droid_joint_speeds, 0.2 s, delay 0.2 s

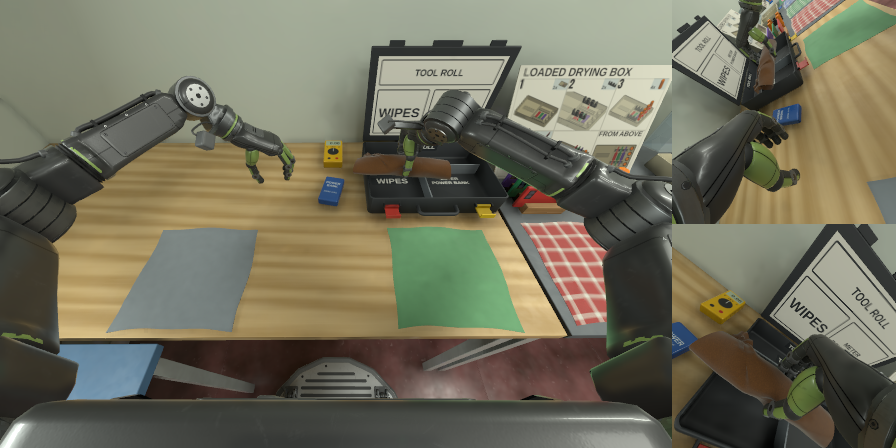R joints 79 40 -75 95 47 -72 55, 614 -176 118, 13 0 -99, 99 1 13, 37, tips 17 0 124, 22 52 126, 4 51 126, -13 49 122, -28 69 109. L joints 84 41 -79 76 109 -67 -45, 558 159 106, 0 -1 -100, -26 97 -1, 49, tips 15 -15 125, 21 -79 126, 4 -79 125, -13 -80 121, -28 -82 109. Torso joints 343. Base. Head 0 52. Camera 99 0 504, 61 0 -79, 0 -100 0

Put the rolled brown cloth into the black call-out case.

[-0.05, 0.16, 0.06, -0.20, 0.12, 0.29, -0.34, 0.77, 0.000, 0.000, 0.000, 0.000, 0.000, 0.000, 0.000, 0.000, 0.000, 0.000, 0.000, 0.000, 0.000, 0.000, 0.000, 0.00, 0.00, 0.00, 0.00, 0.00, 0.00, 0.00, 0.49, 0.000, 0.000, 0.000, 0.000, 0.000, 0.000, 0.000, 0.000, 0.000, 0.000, 0.000, 0.000, 0.000, 0.000, 0.000, 0.000, 0.000, 0.000, 0.00, 0.00, 0.00]
